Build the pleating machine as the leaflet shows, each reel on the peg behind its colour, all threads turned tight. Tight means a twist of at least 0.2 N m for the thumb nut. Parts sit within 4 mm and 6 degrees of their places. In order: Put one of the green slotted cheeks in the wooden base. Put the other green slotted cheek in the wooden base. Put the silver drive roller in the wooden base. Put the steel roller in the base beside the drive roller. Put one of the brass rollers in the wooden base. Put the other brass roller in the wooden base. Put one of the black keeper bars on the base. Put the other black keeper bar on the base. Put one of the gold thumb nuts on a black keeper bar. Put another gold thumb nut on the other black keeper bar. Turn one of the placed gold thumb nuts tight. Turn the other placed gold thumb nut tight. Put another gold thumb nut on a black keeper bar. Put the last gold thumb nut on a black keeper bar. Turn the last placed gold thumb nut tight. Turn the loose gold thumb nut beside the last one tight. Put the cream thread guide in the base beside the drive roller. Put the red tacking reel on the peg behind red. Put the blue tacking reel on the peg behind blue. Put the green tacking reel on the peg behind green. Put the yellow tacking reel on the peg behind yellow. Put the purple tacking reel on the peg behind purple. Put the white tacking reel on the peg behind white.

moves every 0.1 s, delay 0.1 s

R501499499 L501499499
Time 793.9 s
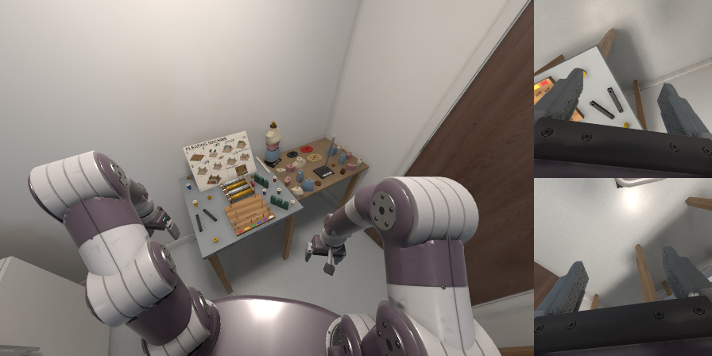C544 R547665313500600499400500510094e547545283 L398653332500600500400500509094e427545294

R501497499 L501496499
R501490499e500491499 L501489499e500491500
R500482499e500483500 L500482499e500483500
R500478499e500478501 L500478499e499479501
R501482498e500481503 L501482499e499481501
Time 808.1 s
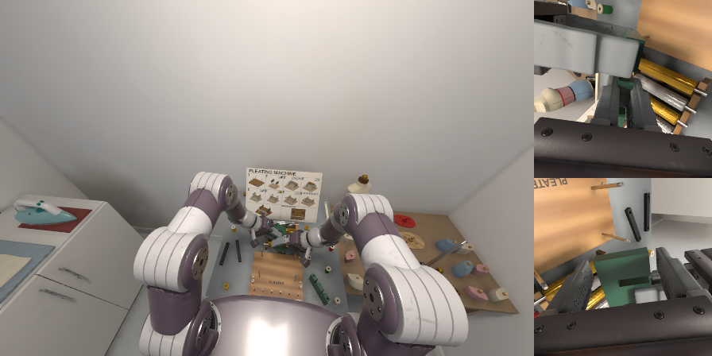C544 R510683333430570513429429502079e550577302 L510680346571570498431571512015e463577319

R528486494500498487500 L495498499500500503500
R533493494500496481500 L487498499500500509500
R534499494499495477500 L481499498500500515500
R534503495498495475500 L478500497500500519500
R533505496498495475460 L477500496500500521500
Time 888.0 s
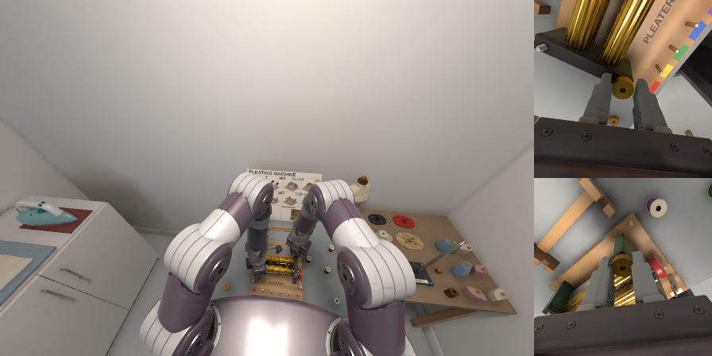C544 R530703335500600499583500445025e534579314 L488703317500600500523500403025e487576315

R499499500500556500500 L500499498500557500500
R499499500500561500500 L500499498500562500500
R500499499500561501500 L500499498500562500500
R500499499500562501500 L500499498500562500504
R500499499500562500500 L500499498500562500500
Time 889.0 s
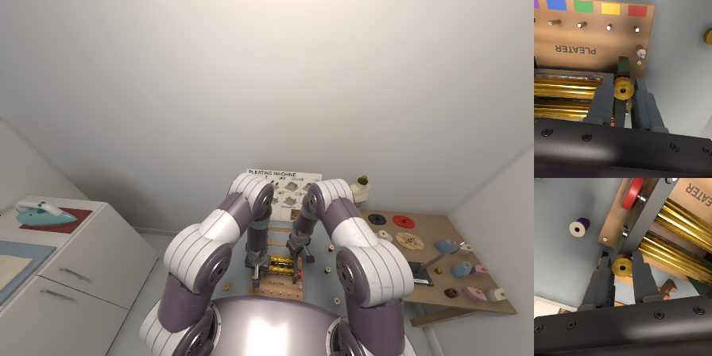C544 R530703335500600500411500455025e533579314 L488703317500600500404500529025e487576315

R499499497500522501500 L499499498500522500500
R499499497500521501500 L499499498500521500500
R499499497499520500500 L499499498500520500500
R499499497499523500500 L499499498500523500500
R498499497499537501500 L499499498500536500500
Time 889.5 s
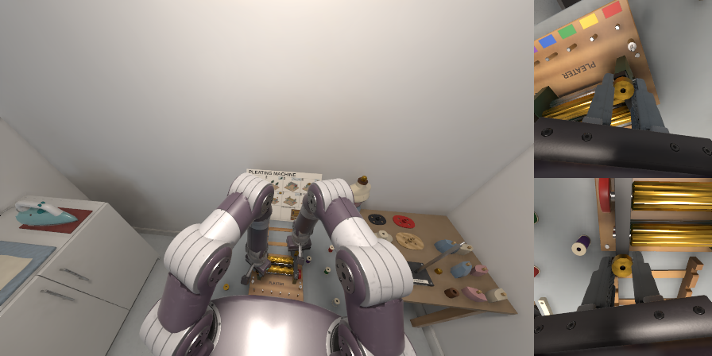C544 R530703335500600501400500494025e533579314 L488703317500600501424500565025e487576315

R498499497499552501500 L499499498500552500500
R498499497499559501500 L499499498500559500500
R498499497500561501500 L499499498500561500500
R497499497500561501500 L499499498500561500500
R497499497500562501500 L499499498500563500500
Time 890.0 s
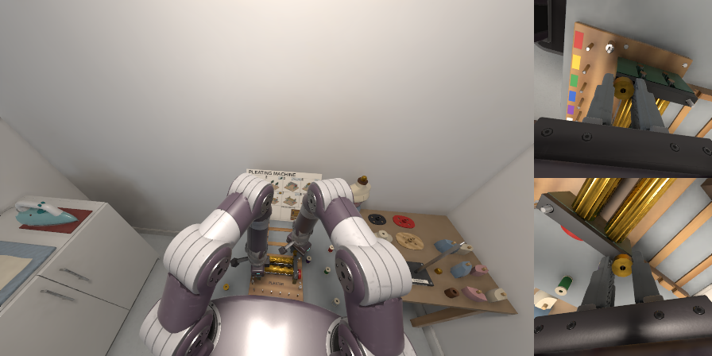C544 R530703335500600500438500579025e533579315 L488703317500600501510499599025e487576315

R497499498500562501500 L499499498500562500500
R497499498500561501500 L499499498500561500500
R497499498500562502500 L499499499500562500500
R497499499500561502500 L499499499500561500500
R497499499500561501500 L499499499500561500500
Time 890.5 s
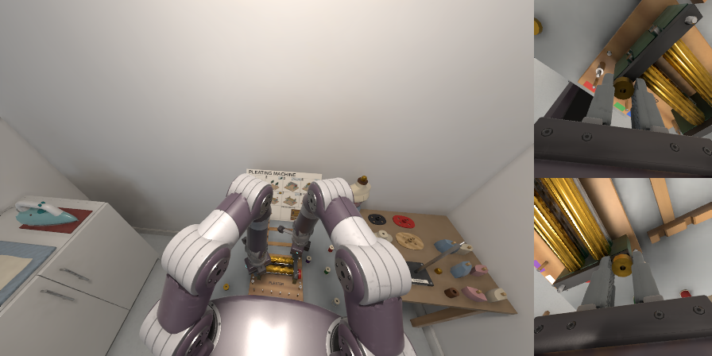C544 R530703335500600500544500590025e533579315 L488703317500600500594499534025e486576314

R497499499500558500500 L499499499500558500500
R497499499500536500500 L499499499500536500500
R497499500500514501500 L499499499500514500500
Le507501509
Le508500509
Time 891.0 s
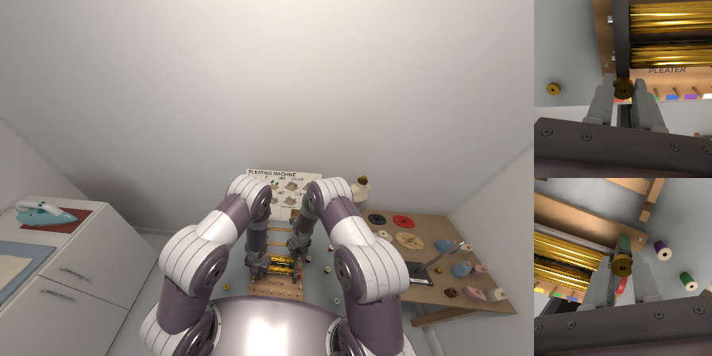C544 R530703335500600500590500543025e533579316 L488703317500600500595500468025e486576314

Le506500506
hold
R499499499500500500500
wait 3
R498499499500474500510 L499499499500475500510
R498499500500449500509 L499499499500450500509
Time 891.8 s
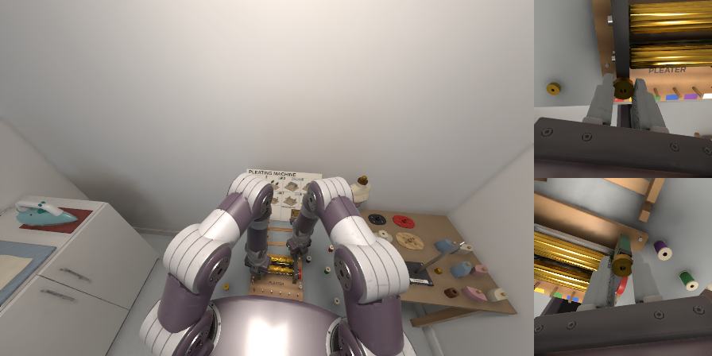C544 R530703335500600500591500542025e533579316 L488703317500600500595500468025e487576315

R498499500500438500500 L499499499500439500500
R499500499500439500500 L500500499500438500500
R499500499500438500500 L500500499500438500500
R500499499500439500500 L500499499500439501500
R500499499500439500500 L500499499500439500500
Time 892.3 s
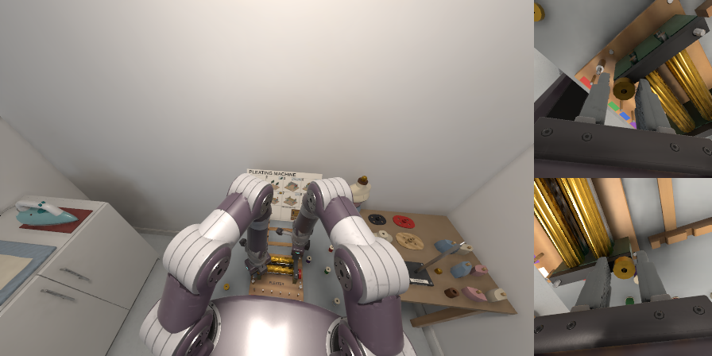C544 R530703335500600500511500599034e534579316 L488703317501600500577499564034e487576315

R500499499500439500500 L500500499500439500500
R500499499500438500500 L499499499500438500500e499500501
R500499499500439500500 L500499499500439500500
R500499499500439500500 L500499499500439500500
R500499499500439500500e501502496 L500500499500439500500e501500501
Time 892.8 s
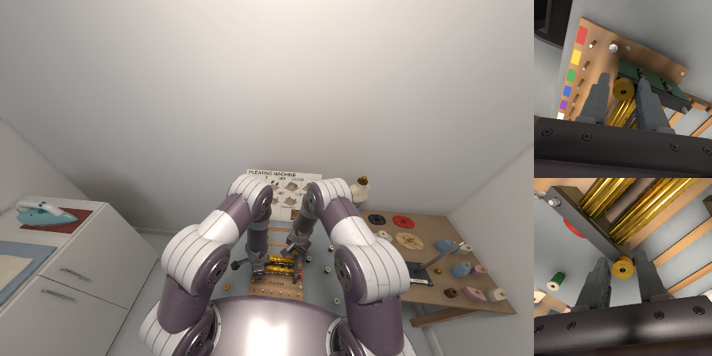C544 R530704335500600499415500553034e534580316 L488703317500600500475500597034e487577314

R500499500500438500500 L500499499500439500500
R500499499500439500500 L500499499500439500500
R499499499501439500500 L500499500500439500500
R499499499501438500500e499500499 L499500499500438500500e500500502
R500499499500439500500 L499499499500439500500
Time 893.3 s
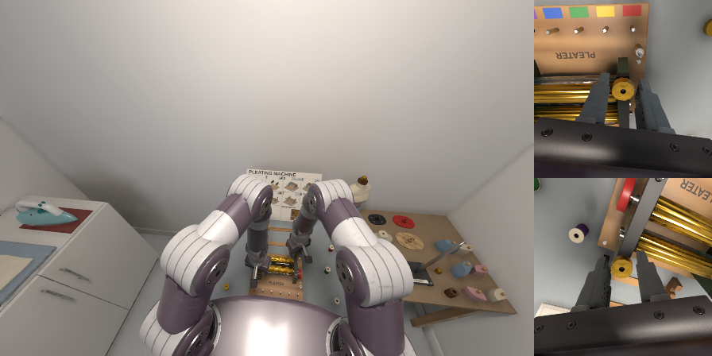C544 R530703335500600499416499446034e533579315 L488703317500600500402500519034e486576314

R500499500500439500500 L500499499500439500500
R500500499500439500500 L500500499500439500500
R500499499500439500500 L500499499501439500500
R500499499500439500500 L500499499501439500500
R500499499501438500500 L500499499500438500500
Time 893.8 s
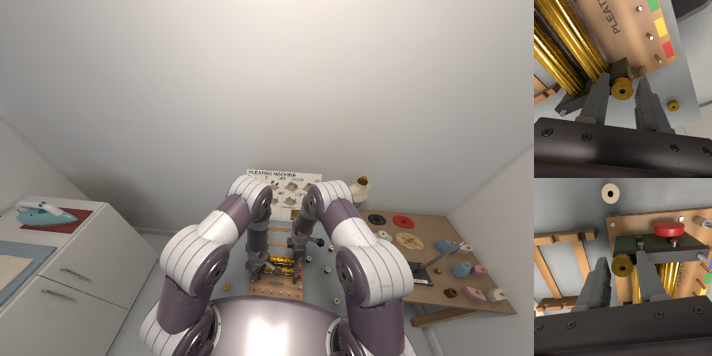C544 R530704335500600499511499401034e534580315 L488703317500600500439500421034e486577314

R500499499501438501500 L500499499500438500500
R500499499500447500485 L500499500500447500485
R500499499500489500500 L499500499500489500500
R499499500500533500500 L499500499500533500500
R499499500500557500500 L499500498500557500500
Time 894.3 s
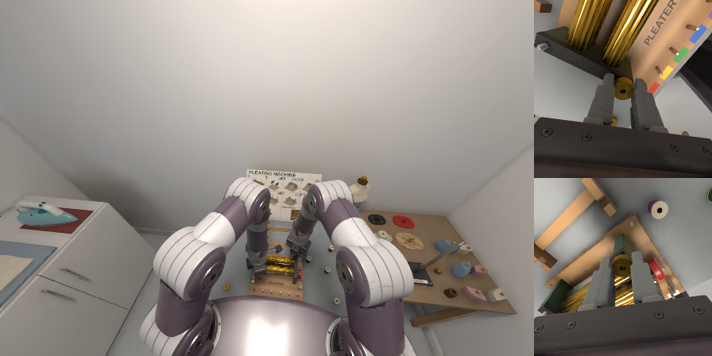C544 R530704335500600499582500442024e534580315 L488703317500600500519500402024e485577312

R499499500500562500500 L499500498500562500500
R499499499500563500500 L499500498500563500500
R500499499500562500500 L499500498500562500500
R500499499500561500500 L499500498500560500500
R500499498499562500500 L499500498500561500500
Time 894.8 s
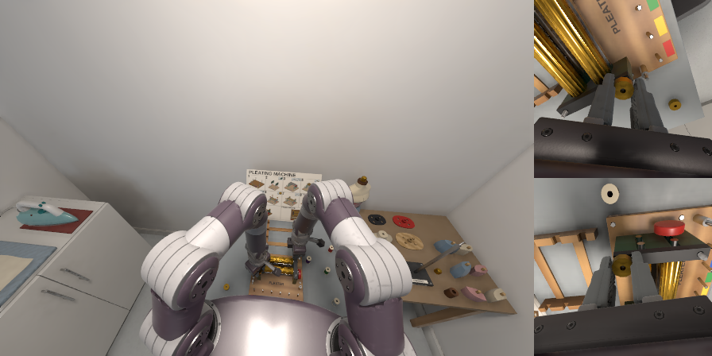C544 R530704335499600499487499401024e533580315 L488703317500600500422500438023e483577308

R500499498499561500500e500502498 L499500498500561500500e500500501
R499499498499562500500 L499500498500562500500e500500501
R499499498499562500500 L499500498500561500500e500501501
R499499498499562500500 L499500498500561500500e500501502
R499499497499561500500 L499500498500560500500e500501502
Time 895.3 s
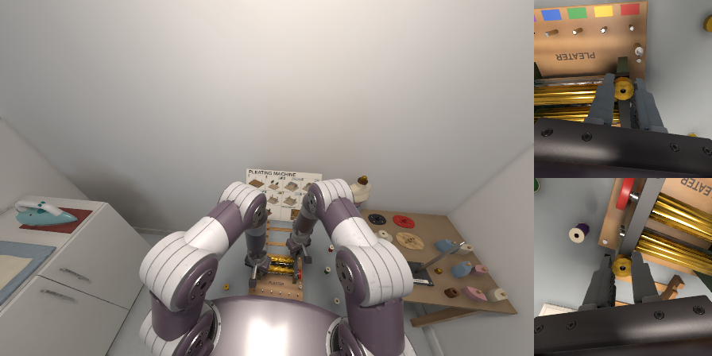C544 R530703335500600500405500469024e533579315 L488703317500600501410499544023e482577308

R498499497499562500500 L499500498500561500500e500501501
R498499497499561500500 L499500498500561500500
R498499497499561500500 L499500498500561500500
R498499498499561500500 L499500498500560500500
R497499498500561500500 L499500498500560500500
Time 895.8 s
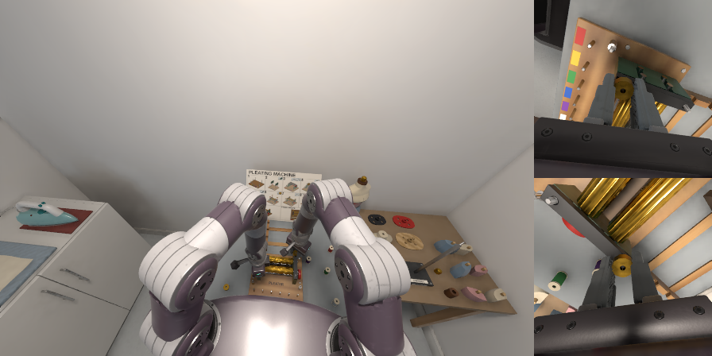C544 R530704335500600499431500572024e533580315 L488703318500600502501498600023e482577308

R497499498500562500500 L499500498500561500500
R497499498500561501500 L499500498500561500500
R497499499500561501500 L499500498500561500500
R497499499500562500500 L499500499500561500500
R497499499500562500500 L499500499500561500500
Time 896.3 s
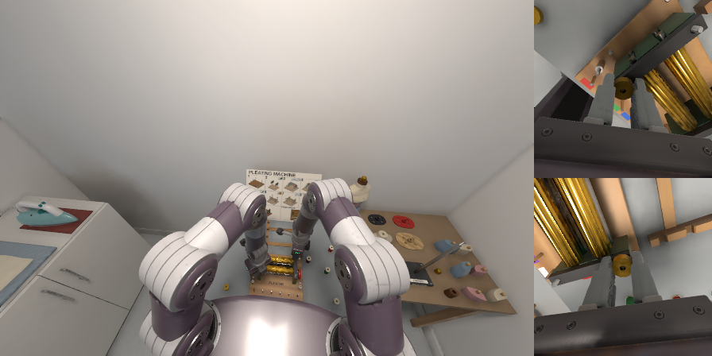C544 R530704335500600499534501594024e533580316 L488703318500600502590499543023e482577308

R497500499500557500500 L499500499500556500500
R497499499500536500500 L499500499500536500500e501501501
R498499500500515500500 Le517498526
Le517498526
Le517498526
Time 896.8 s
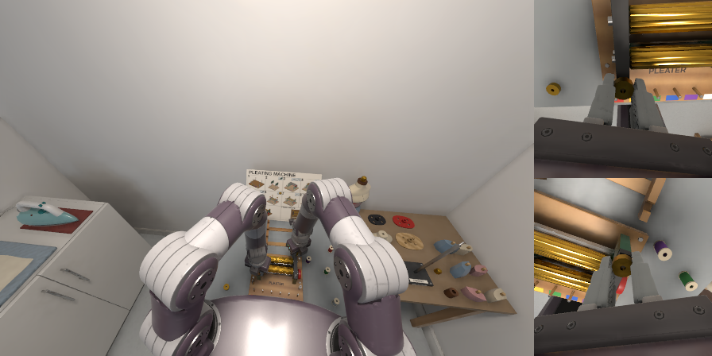C544 R530704335500600499590500543024e533580316 L488704318501600502595500468023e482578308

hold
hold
R499499499500500500500
hold
hold
hold
R499499499500500500500
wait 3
R499499499500495500511 L499500499500496500511
R499499499500475500500 L499500499500477500500
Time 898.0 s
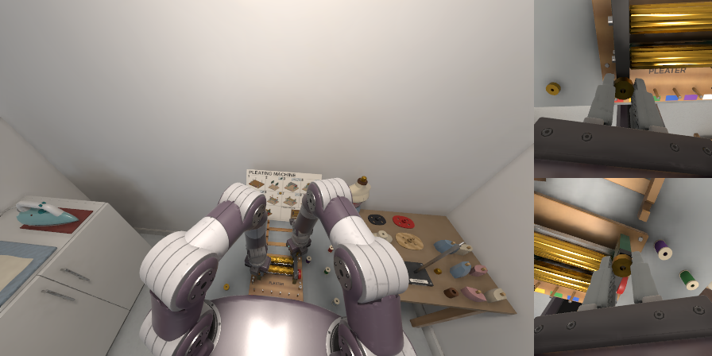C544 R530704335500600499591500542024e533580316 L488704318501600502595500469023e482578308

R498499500500454501500 L500499499500455500500
R498500500500443501500 L501499499500443500500
R500500499500439500500 L501499499500439500500
R500499499500439500500 L500499499500439500500
R500499499500439500500 L500499499500440500500
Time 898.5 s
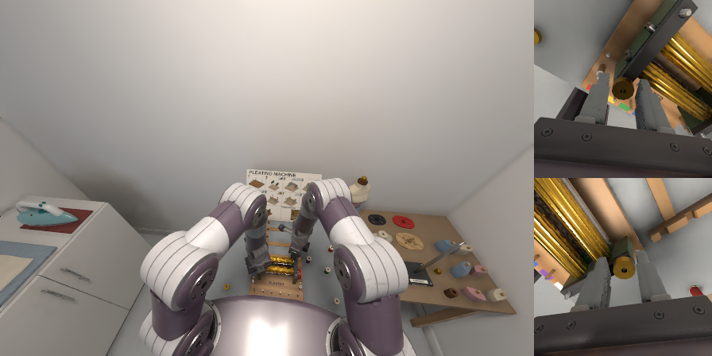C544 R530704335500600499535501594035e533580316 L488704318500600502590499544034e483578308

R500499499500438501500 L500500500500439500500
R500499499500438501500 L500500500500439500500
R500499499501439500500 L500499500500439500500
R500500499501439500500 L500499499500440499500
R500499499500439500500 L500500499500440499500
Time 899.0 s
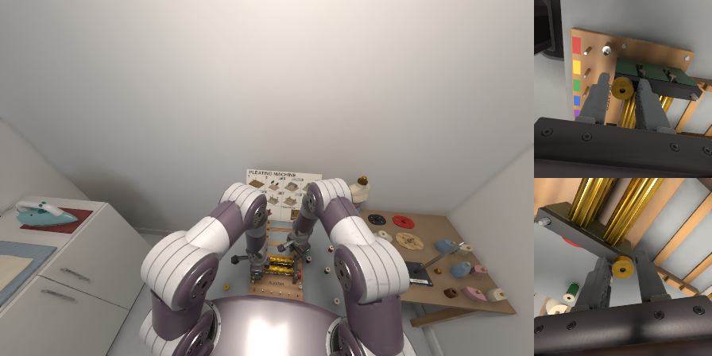C544 R530704335500600499431500572035e533580316 L488704318500600502499498600034e483578309

R500499499500439500500 L500500500500440500500
R499499500500439500500 L500499500500440500500
R500500500500438500500 L500499499500439500500
R500499499500438500500 L500499499500439499500
R500499498500439500500 L499500499500440499500
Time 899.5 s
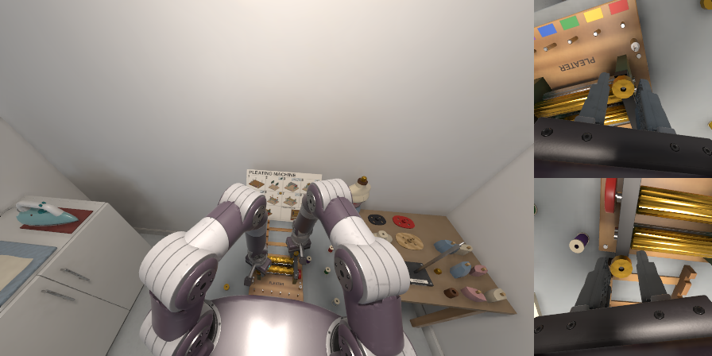C544 R530704335500600499405499468035e533580316 L488704318500600502410499543034e483578308

R500499499501439500500 L499500500500439499500
R500499499501438500500 L499499500500439499500
R500499499500438500500 L500499500500439500500
R500499499500438500500 L500499499500439500500
R500499500500438500500 L500500499501439500500
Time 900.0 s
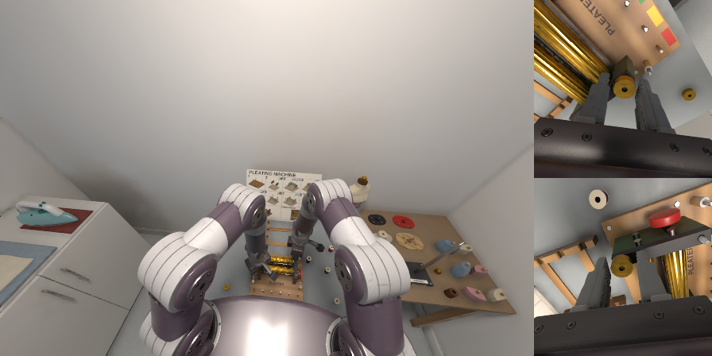C544 R530704335500600499487499401035e533580316 L488704318501600501422501438034e482578308

R500500499500438500500 L499500499501439500500
R500500500500438500500 L499500499500439499500
R499499499501445500484e500501497 L500499499500445499484e493501492
R499499498501483500500 L500499499500483500500e500500500
R500499499500531500500 L501499503501531500500e503499504
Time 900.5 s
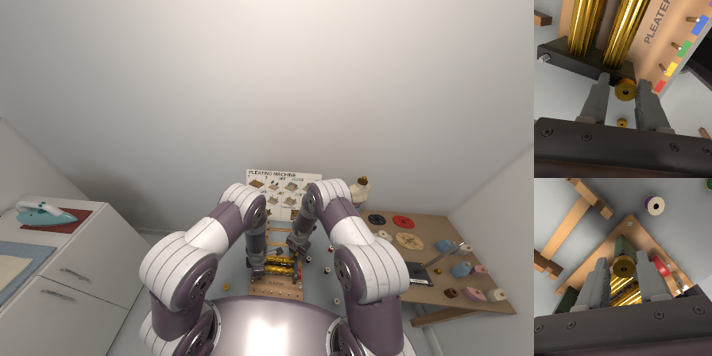C544 R530704335500600499577499436035e533580315 L488704318501600501511501401034e482578308

R500499500500556500500 L501499502501556500500
R500499500500561500500 L501499502501562500500
R500499500500562500500 L501499502501564501500
R500499499500563500500 L501499501501564501500
R501499499500562500500 L501499501501563500500
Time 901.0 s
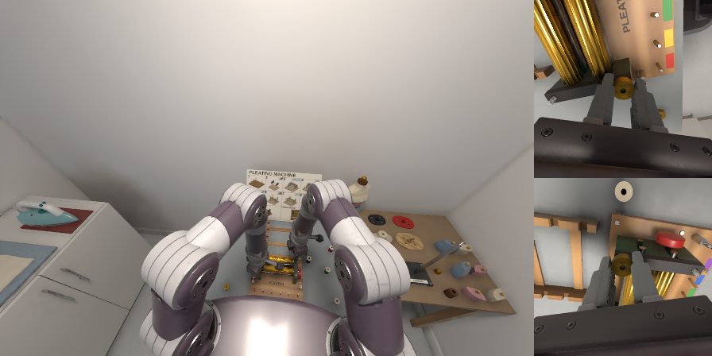C544 R530704335500600499512499401024e533580316 L488704318500600501441501419024e484578310

R501499498500561500500 L501499500501563500500
R500499498500561500500 L501499500501563500500
R500499497499561500500 L501499500500563501500
R500499497499561500500 L501499499500562501500
R500499497499562500500 L501499499501563501500
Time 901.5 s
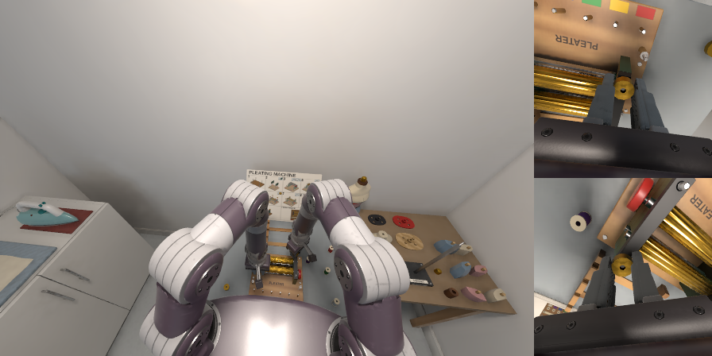C544 R530705336500600500416500446024e533580316 L488704317501600501402501519024e484578311

R499499497500561500500 L500499499501562500500
R499499497500562500500 L500499499501563500500
R498499497499561500500 L500499499500562500500
R498499497499561500500 L499499499500561500500
R498499498499561500500 L499499499501561500500
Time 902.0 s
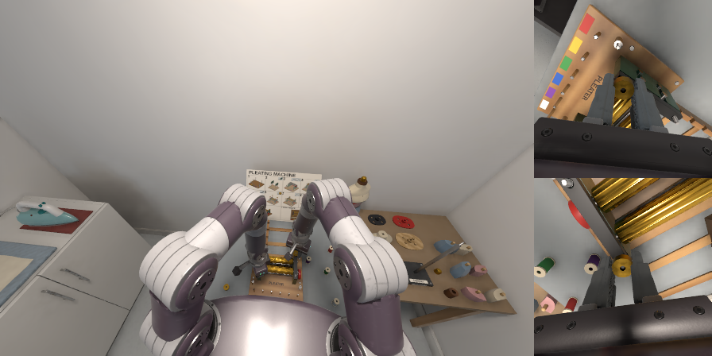C544 R530705335500600500415500553024e533580316 L488704317501600501476499597024e482578308

R498499498500561500500 L499499499501561500500
R497499498500562500500 L499499499501562500500
R497499498500561501500 L499499499500560500500
R497499498500561501500 L499499500500560500500
R497499499500562500500 L499499500501561500500
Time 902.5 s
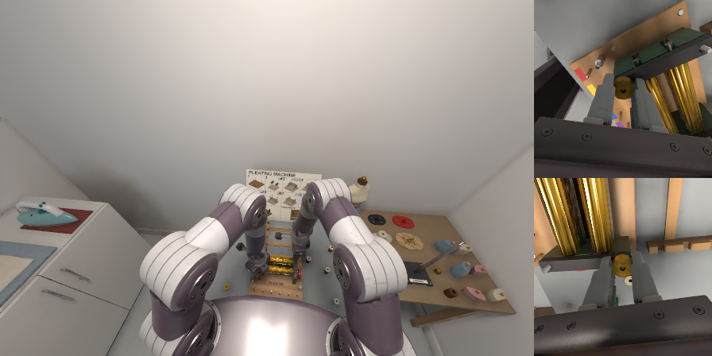C544 R530705335500600499510501600024e533580317 L488704317500600501577499564024e482578309

R497499499500562500500 L499499500501561500500
R497499499500559500500 L499499500500559500500
R497499499500538500500 L499499500500538500500
R498499499500515500500 L499499499501515500500
R498499500500503500500
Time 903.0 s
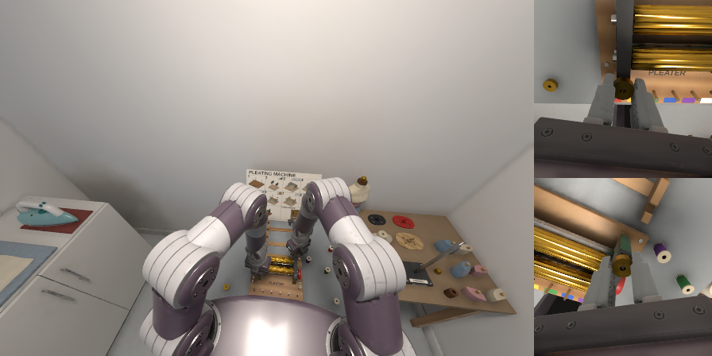C544 R530705335500600499589500545024e533580317 L488704318500600501595501470024e483578309

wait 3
R499499499500500500500
hold
hold
L500499499500500500500
R499499499500500500500
hold
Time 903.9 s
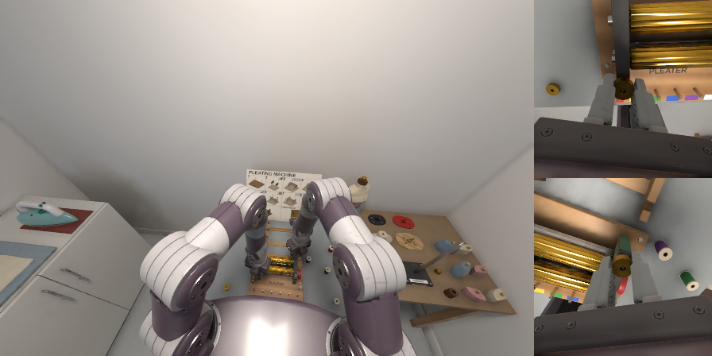C544 R530705335500600499591500542024e533580317 L488704318500600502595501468023e483578308

hold
hold
R499499499500474500511 L500499499500475500511
R498499500500449500500 L500499499500450500500
R498499500500438501500 L500499500500439500500
R499499499500437501500 L499499500500438500500
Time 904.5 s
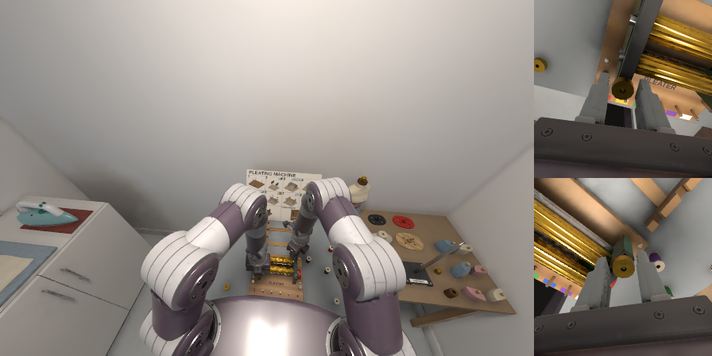C544 R530705335500600499563501578035e533580317 L488704318500600501599500514034e483578308

R500499499501438500500 L499499500501439500500
R500499499501439500500 L500499499501440500500
R500499498500439500500 L500499499500440500500
R500499499500439500500 L500499499500440499500
R500500500500439500500 L500500500500440499500
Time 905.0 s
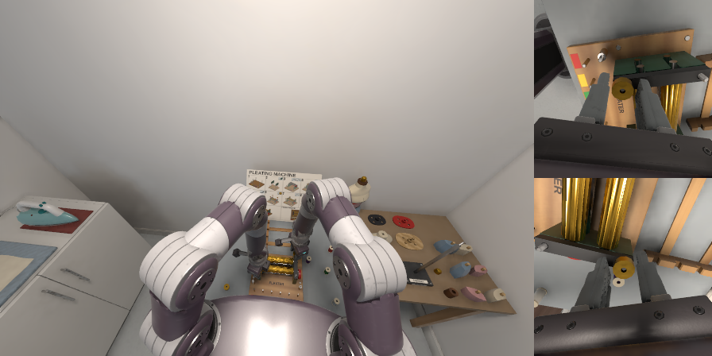C544 R530704335500600499456501590035e533580317 L488704318500600501530499595034e483578308

R500500499500439500500 L499500500500440500500
R500499499500439500500 L499500499500440500500
R500499499500439500500 L499499499501440500500
R500499499500439500500 L500499499501439500500
R499499498500438500500 L500499499500438499500
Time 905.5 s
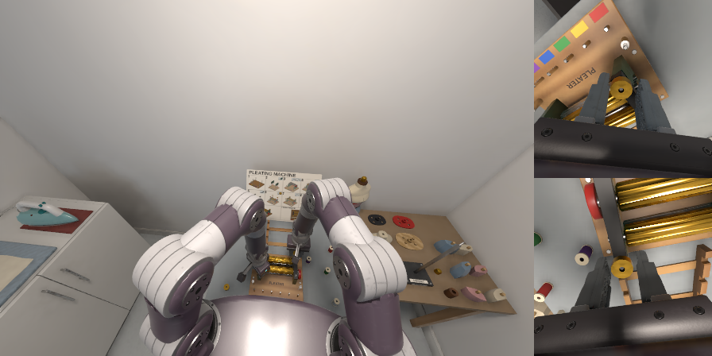C544 R530705335500600499400500500035e533580317 L488704318499600502428498569034e481579306

R499499499500439500500 L499500499500439499500
R500499500500439500500 L499500499500440499500
R500499500500438500500e500500501 L500499499500439499500e495502492
R500499499501438500500 L500499499500439499500
R500499498501439500500 L500499499500440500500
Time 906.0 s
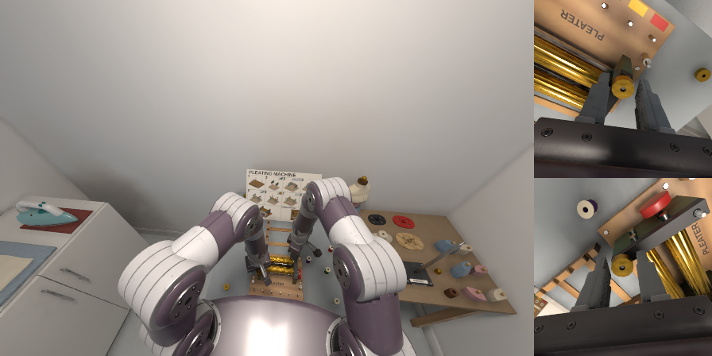C544 R530704335500600499457499410035e533579317 L488703318500600501407501464034e479579302

R500499499500439500500 L500499499500439500500
R500500499500438500500 L500500499501438499500
R500500499500438500500 L500500499501438499500
R500499499500439500500 L500499499500439499500
R500499499500447500479 L500499499500447500478
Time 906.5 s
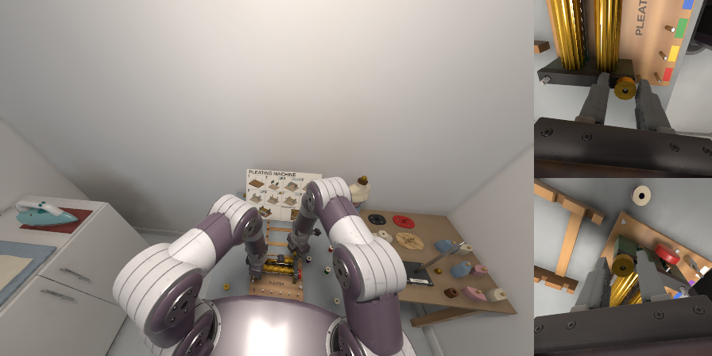C544 R530704335500600499563499422035e533579317 L488703318500600502491502400034e478579301

R500499499501488500500 L500499499500488500500
R500499499500533500500 L501499502501532500500
R500499500500556500500 L501499502501555500500
R500499500500561500500 L501499501501562500500
R500499500500560500500e501501497 L501499501500562500500
